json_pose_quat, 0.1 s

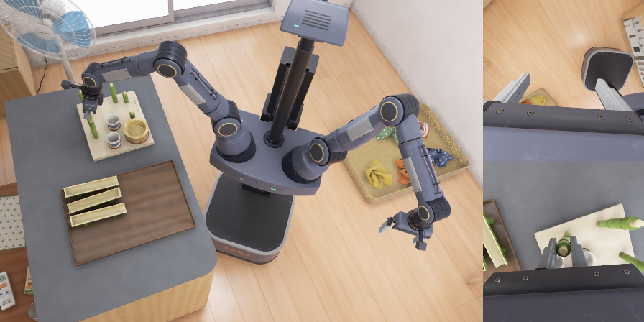R 165 -725 197, 14 -28 -95, -90 -44 0, 21. L 306 497 275, 0 0 -100, 0 -100 0, 110. Camera 938 -37 1509, -51 -4 -86, -27 95 12
{"right": {"position": [0.165, -0.725, 0.197], "rotation": [0.082, 0.838, -0.523, 0.132], "gripper": 0.021}, "left": {"position": [0.306, 0.497, 0.275], "rotation": [0.000, 1.000, 0.000, -0.001], "gripper": 0.110}}

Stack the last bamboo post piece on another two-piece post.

{"right": {"position": [0.159, -0.728, 0.192], "rotation": [0.082, 0.836, -0.526, 0.133], "gripper": 0.000}, "left": {"rotation": [0.001, 1.000, 0.000, -0.001]}}
